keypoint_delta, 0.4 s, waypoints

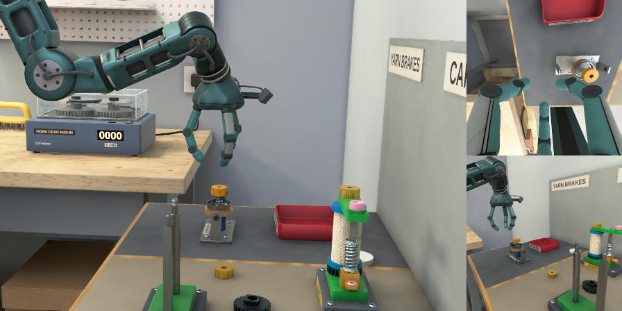R -26 240 1173, 0 100 0, -57 0 -82, 49, tips 0 -35 153, 27 16 153, -27 16 153. Camera 365, 1 20 98, 100 -3 0

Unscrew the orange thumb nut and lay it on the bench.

R503492467496501469503500528t500516496i484491494m516491494
